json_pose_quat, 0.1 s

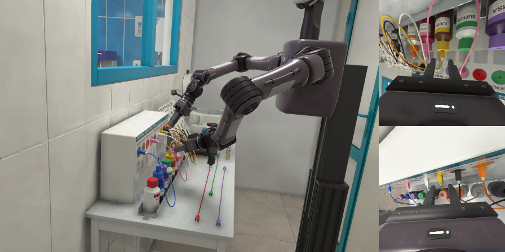R 602 -140 239, 44 37 -82, -6 -90 -43, 31. L 524 18 168, 76 -46 -46, 53 85 2, 31. Base. Camera 330 1217 555, 13 -97 -22, -99 -15 8
{"right": {"position": [0.602, -0.140, 0.239], "rotation": [0.210, -0.951, 0.081, -0.212], "gripper": 0.031}, "left": {"position": [0.524, 0.018, 0.168], "rotation": [0.501, 0.239, 0.821, -0.136], "gripper": 0.031}, "base": [0.000, 0.000, 0.000]}

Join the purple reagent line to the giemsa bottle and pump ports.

{"right": {"position": [0.572, -0.149, 0.254], "rotation": [0.180, -0.949, 0.147, -0.211]}, "left": {"position": [0.496, 0.036, 0.184], "rotation": [0.455, 0.292, 0.834, -0.112]}}
